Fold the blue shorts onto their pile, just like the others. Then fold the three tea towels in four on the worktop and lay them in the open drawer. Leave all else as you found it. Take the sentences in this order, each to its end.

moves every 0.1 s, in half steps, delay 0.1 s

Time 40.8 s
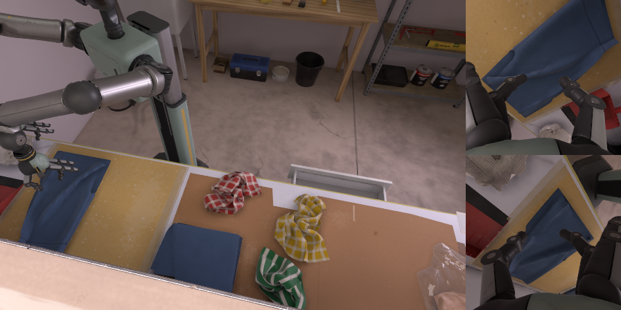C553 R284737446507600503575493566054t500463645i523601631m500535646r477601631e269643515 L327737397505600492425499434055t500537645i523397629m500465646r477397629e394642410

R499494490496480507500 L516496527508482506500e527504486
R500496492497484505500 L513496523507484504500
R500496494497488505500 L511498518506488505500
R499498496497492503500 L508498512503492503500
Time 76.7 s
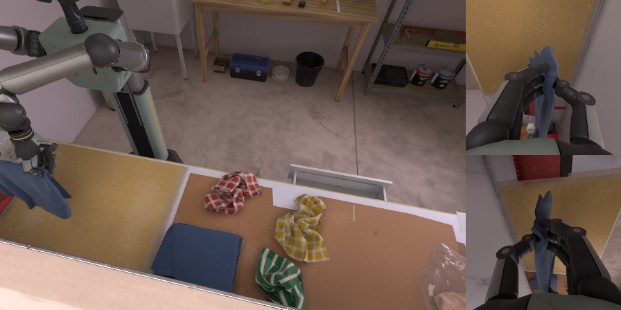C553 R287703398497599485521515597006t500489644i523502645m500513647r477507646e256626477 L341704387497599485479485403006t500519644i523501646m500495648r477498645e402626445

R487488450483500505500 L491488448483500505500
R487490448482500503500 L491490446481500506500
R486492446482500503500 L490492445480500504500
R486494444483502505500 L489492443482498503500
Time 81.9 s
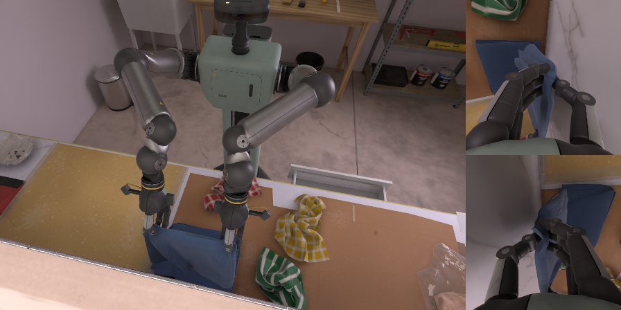C553 R446700334492591459518542589006t500489644i523501644m500513647r477506646e426632435 L500700324491591459481458411006t500519644i523502646m500495648r477498645e559631408

hold
hold
hold
R501498504 L503498503500500500500
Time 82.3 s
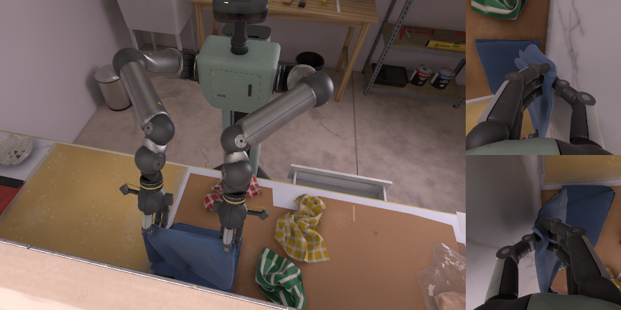C553 R445700334492591459518542589006t500489644i523501644m500513647r477506646e426632435 L499700324491591459481458411006t500519644i523502646m500495648r477498645e559631408

hold
hold
hold
hold
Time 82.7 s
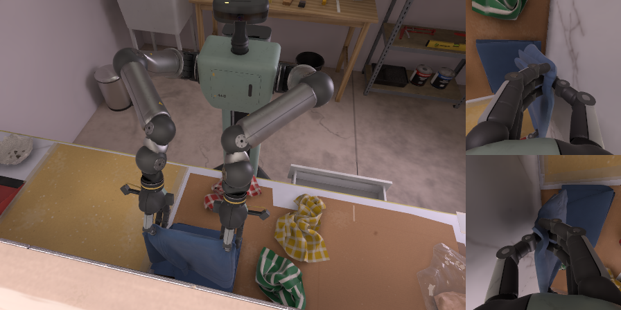C553 R446700334492591459518542589006t500489644i523501644m500513647r477506646e426632435 L499700324491591459481458411006t500519644i523502646m500495648r477498645e559631408

hold
hold
hold
hold
R497498497 L499498496
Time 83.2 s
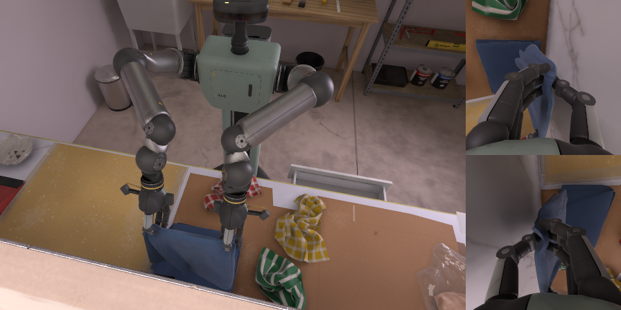C553 R446700334492591459518542589006t500489644i523501644m500513647r477506646e426631435 L499700324491591459481458411006t500519644i523502646m500495648r477498645e559631408

R497498488 L499498490498500501500
R494498481498500501500 L499500482
R493500477 L497500476498500501500
R492502471498502501500 L495502470496500501500
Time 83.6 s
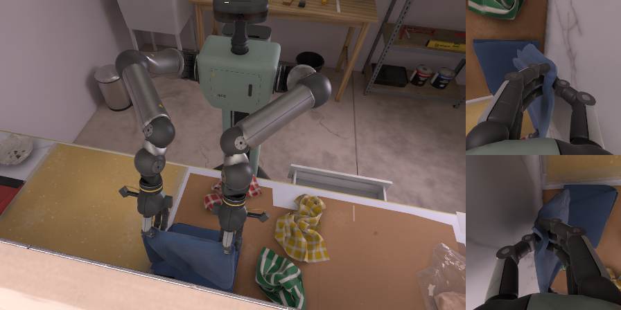C553 R445700331492591459518542589006t500489644i523501644m500513647r477506646e428633433 L499700321491591459481458411006t500519644i523502646m500495648r477498645e557632407

R490504467496502501500 L495504468
R490506465 L496506466496500501500
R490508467496502501500e529540473 L494508466
R490512472494502502500e524542474 L495512470496500499500e464540485
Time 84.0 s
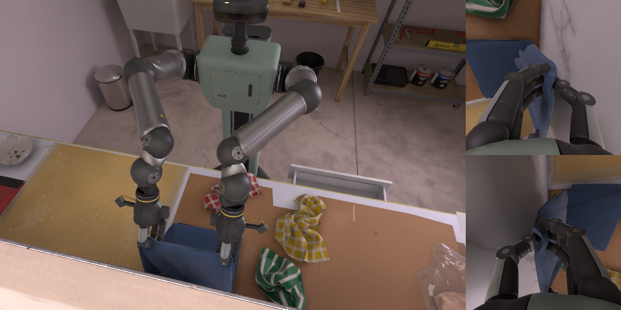C553 R443702323491590458518543588006t500489644i523501644m500513647r477506646e435639428 L497702313490590457481456412006t500519644i523502646m500495648r477498645e549638405

R491516476 L497516476496500499500e471540488
R491522478496502501500 L498524480496500501500
R492530481496502501500 L498532480496500501500
R496538487496500501500e507544481 L502538485
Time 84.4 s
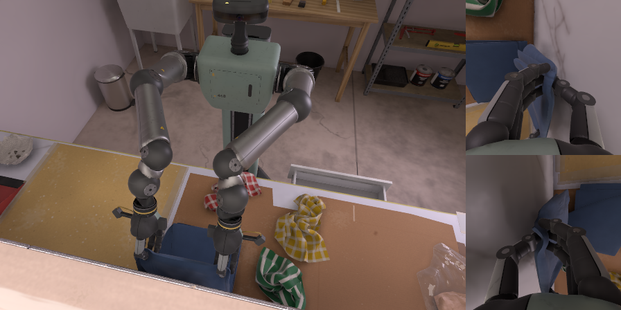C553 R442706317490589456519545587006t500489644i523501644m500513647r477506646e437644425 L495706308490589456481455413006t500519644i523502646m500495648r477498645e546643403

R495542491496500501500 L502540491496498501500
R496540501 L503540503
R500538515496500501500 L506538513496500501500
R503536526 L509534524494500502500
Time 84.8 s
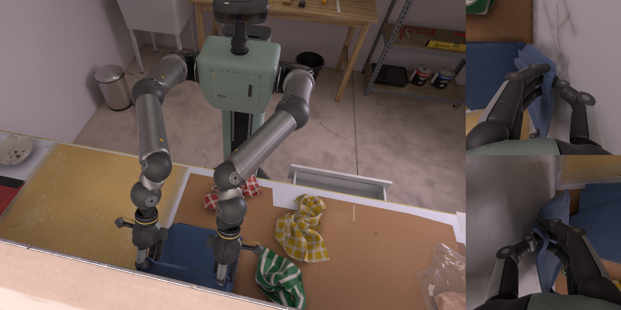C553 R441715314490588454519547587006t500489644i523501644m500513647r477506646e436650423 L495715305490589455481453414006t500519644i523502646m500495648r477498645e546648401

R503534532494502502500 L511532530
R504532534 L510530533496500501500
R504530534496500499500 L510530533496500501500
R506528534496500499500 L510528535496500501500
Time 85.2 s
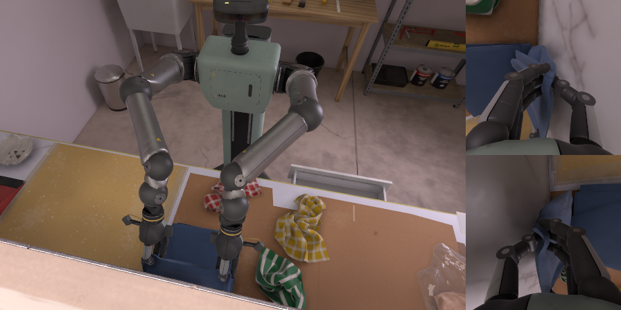C553 R443723321489587452518550585006t500490644i523501644m500513647r477506646e424650426 L496723311489587452481450415006t500519644i523502646m500495648r477498645e558647399

R504528536496500501500 L510526535496498501500
R507524538496500501500 L510522535496498501500
R507522538 L511522536496500501500
R505520538496500499500 L511518536496500501500
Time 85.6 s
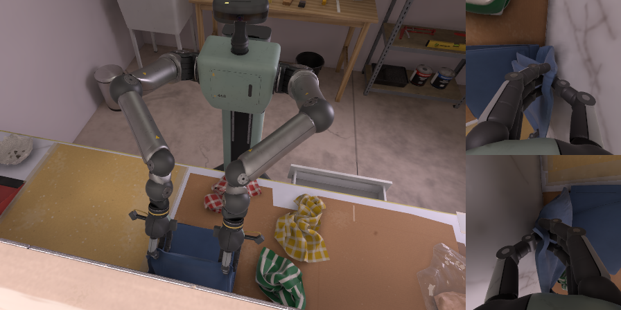C553 R444729327489586449518552584006t500489644i523501644m500513647r477506646e418650428 L498729317489586450482448416006t500519644i523502645m500495648r477498645e563648399

R506518536 L510516535496500501500
R505512532498502501500 L509512531
R503510526498502501500 L507508525498500501500
R502506520498500501500 L508504519
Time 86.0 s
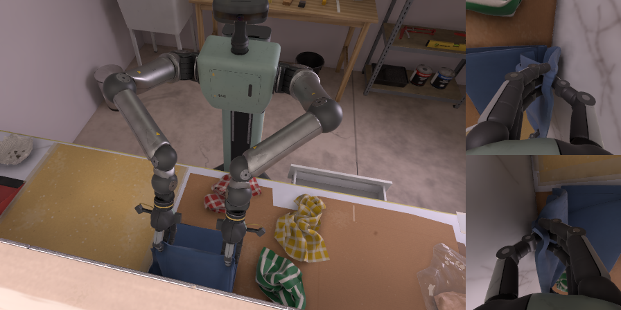C553 R446733334489584448518554582006t500490644i523501644m500513647r477506646e412650431 L499733325488584448481446418006t500519644i523502645m500495648r477498645e569648399

R501504516498500501500 L505504515498498501500
hold
hold
hold
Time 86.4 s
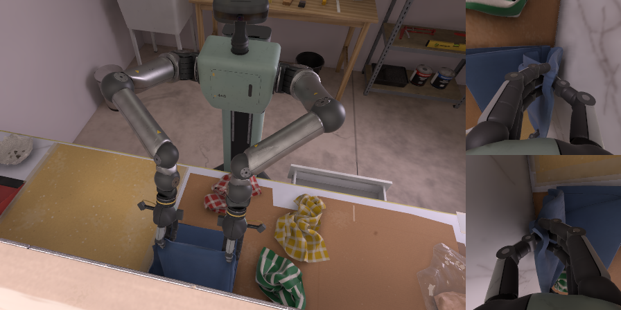C553 R446734336488584447518555582006t500490644i523501644m500513647r477506646e411650431 L500734327489584447482446418006t500519644i523502645m500495648r477498645e570648399

hold
R499498504
hold
hold
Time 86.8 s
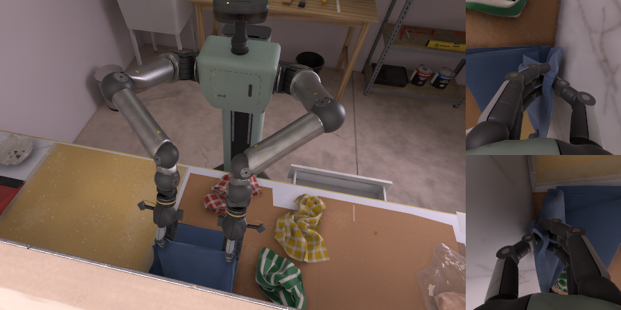C553 R446734336488584447518554582006t500490644i523501644m500513647r477506646e411650431 L500734327489584447482446418006t500519644i523502645m500495648r477498645e570648399

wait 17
R500502508 L505500509
R500504515 L506502515
R502506520498500501500 L506506521498500501500
R503508526 L507510525496500501500
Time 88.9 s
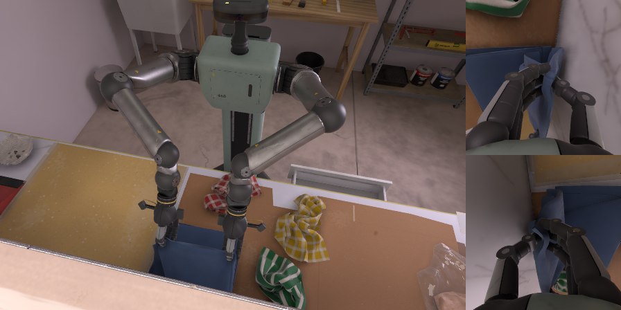C553 R446735338488584447518554582006t500490644i523501644m500513647r477506646e410650431 L500735328489584447482446418006t500519644i523502645m500495648r477498645e571648399

R506514534496500501500 L509514531
R507520538 L511518536496500501500
R507522538496502501500 L509520539496500501500e510502499
R507522538 L511522538e508502500
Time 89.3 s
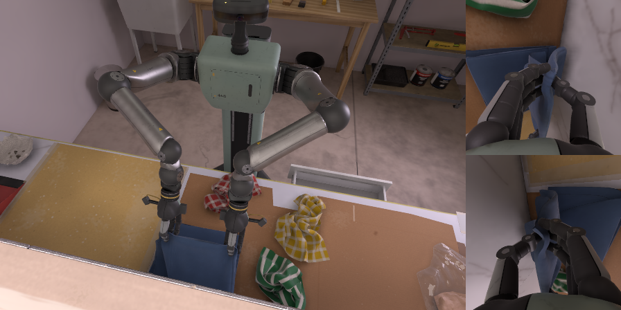C553 R448738344488583445517556581006t500490644i523501644m500513647r477506646e408651433 L501738334488583445482444419006t500519644i523502645m500495648r477498645e574648399

R507524538496500501500 L510522535496500501500
R506526536496500501500 L510526535
R504524534496500501500 L508526535496498501500
R504526534496500499500e496508499 L510526533496498501500
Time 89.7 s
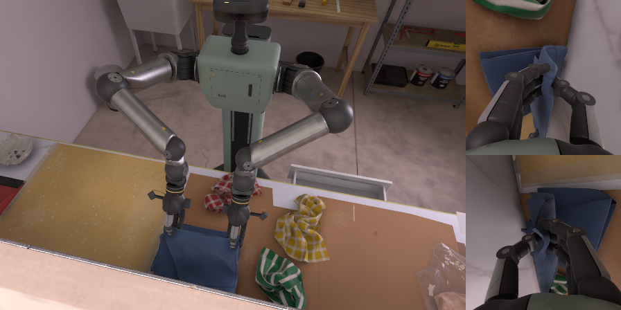C553 R450744352487581443517559579006t500490644i523501644m500513647r477506646e405653434 L503744342487581443482442421006t500519644i523502645m500495648r477499645e576649399

R506530534496502499500 L509528531496500501500
R508530533496500501500 L510530533496500501500
R505532532496500501500 L509532531496500501500
R505532530496500501500 L508534527494500502500
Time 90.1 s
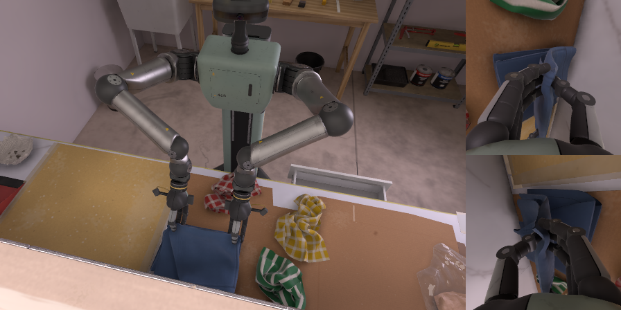C553 R451750357487579441517561578006t500490644i523501644m500513647r477506646e404655433 L504750348487580441483439422006t500519644i523502645m500495648r477498645e577652398

R504536528496500501500 L508536527
R505536524494500502500 L507534525496500501500
R504536522494502502500 L506536521494500502500
R502536522494502502500 L506538519494498502500
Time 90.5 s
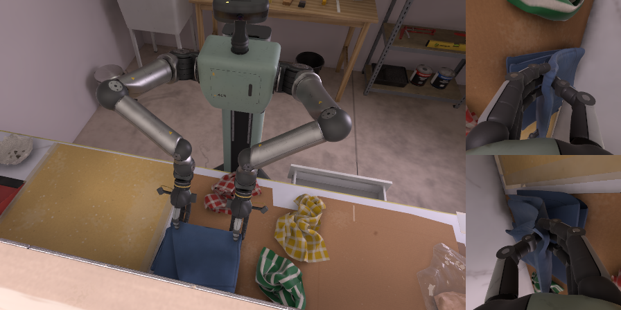C553 R452758363486577438516564575006t500490644i523501644m500513647r477506646e405661431 L506758353486577438483436425006t500519644i523502645m500495648r477498645e576658396

R501532518494500500500 L505532515494498502500e502540491
R500528515 L504528513494500502500e506542492
R500520508498500501500 L503520510e507528496
R500514508498500501500 L504514507498500501500
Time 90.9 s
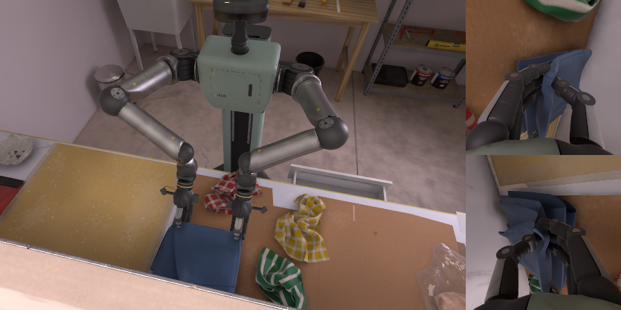C553 R452764365486575435516566573006t500490644i523501644m500513647r477506646e405664430 L506764356486575435484434427006t500519644i523502645m500495648r477499645e576663395

R499508504
hold
hold
hold
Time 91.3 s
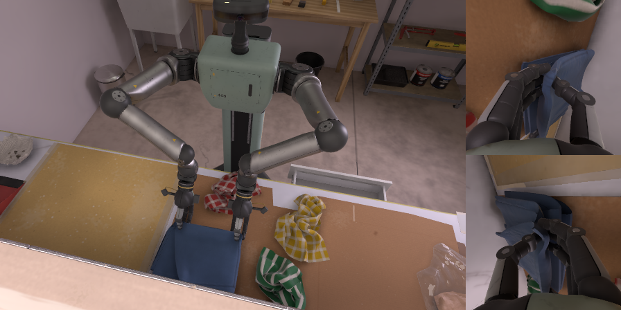C553 R453766366486574435516567573006t500490644i523501644m500513647r477506646e405666430 L506766356485574435484433427006t500519644i523502645m500495648r477499645e576665394

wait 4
Rt500520489i500494497r500490496 Li500509495m500516492r500509495
Rt500512494i500502500m500493497r500497498 L502500501t500485493i500500498m500507495r500501498
R499500504t500496499i500514502m500503499r500509500 Lt500497498i500487500m500492498r500488500
Rt500487501i500516502m500509500r500516501 Lt500506501i500482501m500484499r500485501
Rt500485502i500518502m500510500r500516501 Lt500508501i500477501m500485499r500482501
R501498502t500486502i500514501m500508500r500512501 Lt500509502i500482501m500486500r500483501
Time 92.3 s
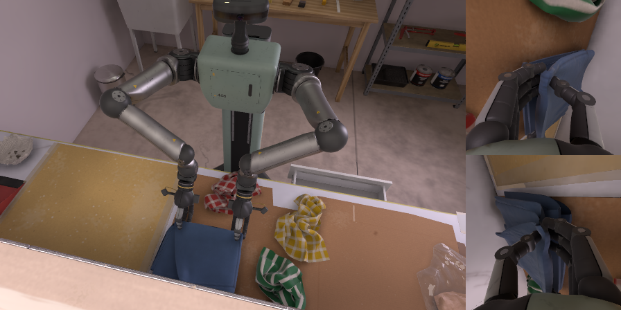C553 R452767366486574435516567573013t500486643i523511646m500516646r477514646e405666430 L507767356485574435484433427013t500518643i523492646m500488647r477489646e577665394

Rt500493501i500508500m500504500r500505500 Lt500505501i500491501m500493500r500491501
Rt500498500i500503500 Lt500502500i500498500m500494500r500496500
Lm500496501r500498501
R501500502 Lt500499500
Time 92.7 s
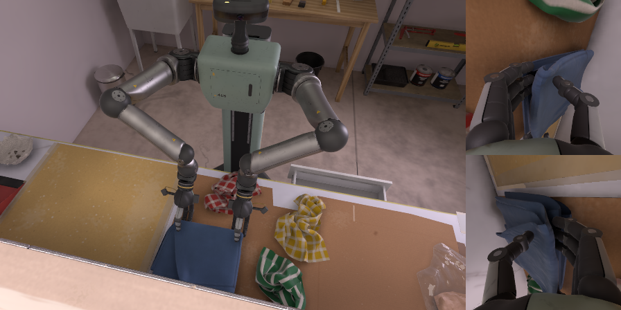C553 R452766366486574435516567573031t500475645i523523646m500523646r477523646e405666430 L507766356485574435484433427031t500525645i523476647m500477646r477477646e577665394

Rr500502501
Lm500497501
R501500504 L499502504
Lm500497501
R501500502
hold
Rm500500501
Lm500497502
Rr500503501
R501500504t500498500i500502500m500503500r500505501 L501500504t500503500i500498500m500494501r500496500
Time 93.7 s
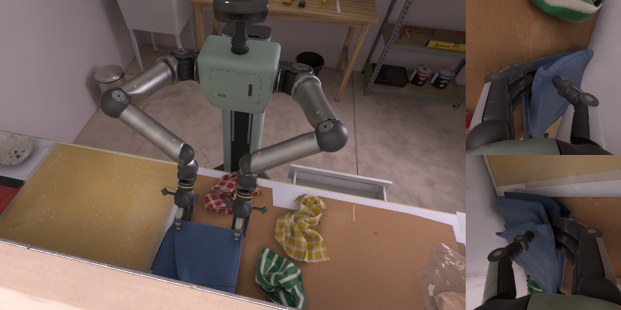C553 R452767366486574435516567573030t500475645i523523647m500523647r477523646e405666430 L507766356485574435484433427029t500524645i523477646m500477646r477477647e576665394

R503498510t500495500i500505500m500507500r500509501 L501498510502500499500t500505500i500495500m500490501r500492500
R504494520504500501500m500508500r500510501 L503494518504500499500m500489501r500492500
R505488526508500500500t500497500i500503500m500507500r500510500e504484501 L505488526508500498500i500497500m500492500r500495500
R508482527510500497500m500503500r500503500 L506480527512500497500m500500499r500501500
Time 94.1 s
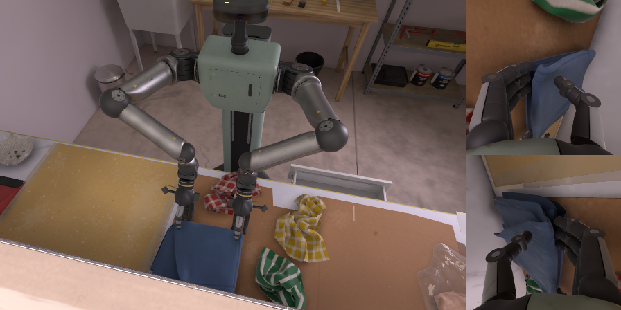C553 R453766370486577437516564575041t500471645i523528647m500529647r477531647e405664430 L508766360486577437484436425043t500529645i523472647m500468648r477470647e577664395

R507474525513500496500m500499500r500498499 L503474526514500498500m500503499r500502500
R504470522516500497500r500496500 L504472522516500497500m500504500
R505466515518500497500 L502468514518500497500
R503468512518500497500r500498500 L501468510517500495500
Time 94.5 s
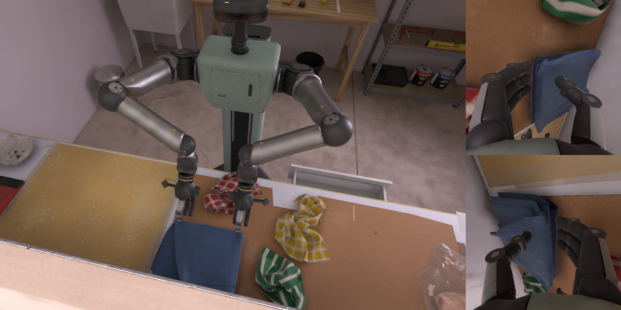C553 R454761374488583445517556581041t500471645i523528647m500529647r477529647e404660432 L508761364488583445482444419041t500529645i523472647m500471647r477472647e579660396

R502466508516500497500 L502464508515500495500
R502464506515500495500 L502464506516500497500
R499464504517502495500 L499464504518500497500
R501464504518500497500 L499466504517500495500
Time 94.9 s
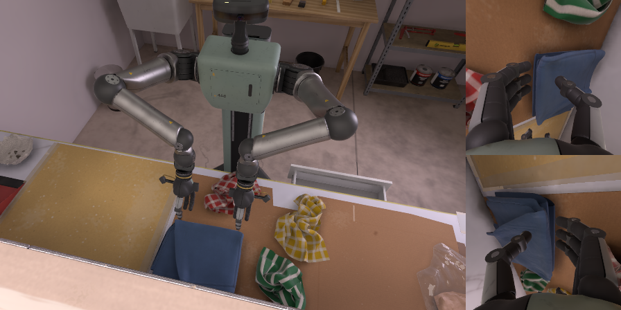C553 R454754375491589456519545587040t500471645i523528647m500529647r477528647e403655434 L509754365490589456481455413040t500529645i523472647m500472647r477472647e581655398

R501464504518500497500 L501462504515500495500e498476507
R501462502515500495500 L501464504516500497500e496478507
R501462502516500497500 L501464502516500497500
R501468502514500498500 L501468502513500496500
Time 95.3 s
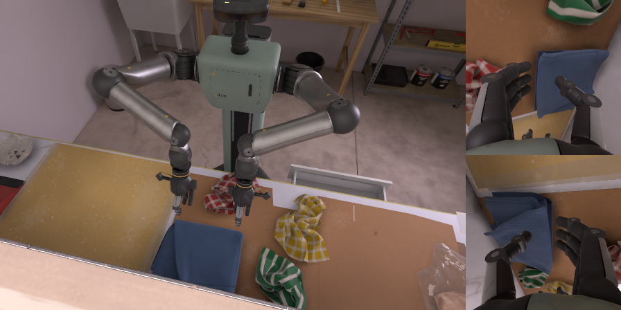C553 R454746376493594468520533592040t500471645i523528647m500529647r477528647e402650436 L509746366493594468480467408040t500529645i523472647m500472647r477472647e581650399

R502474499510500497500 L500474500510500497500
R501482502506500498500 L501482502508500498500
R501490502504500499500
hold
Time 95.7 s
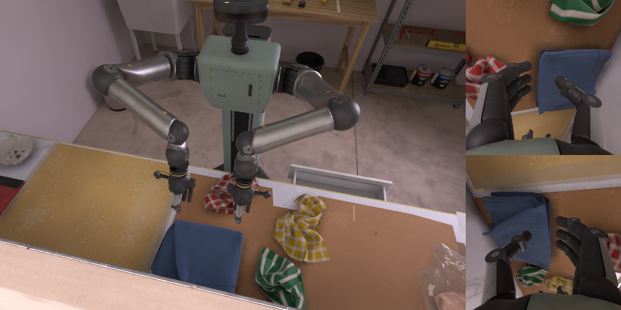C553 R455741376495597475521526594040t500471645i523528647m500529647r477528647e403648437 L509741366495597475479474406040t500529645i523472647m500472647r477472647e581647400

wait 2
Rt500497501i500505501m500502501r500505501 L501498502
Rt500485504i500520503m500514503r500520503
Rt500471504i500548498m500530503r500548498
Rt500461500i500559488m500539499r500559488
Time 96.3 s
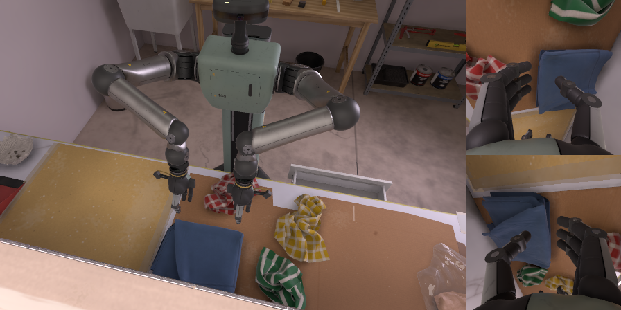C553 R455741376495597475521526594055t500464648i523540649m500536649r477540649e403648437 L509741366495597475479474406040t500529645i523472647m500472647r477472647e580647400

Rt500465496i500547484m500532496r500547484
Ri500526487
Rt500489497i500513492r500513491
Rt500495498i500508494r500509493
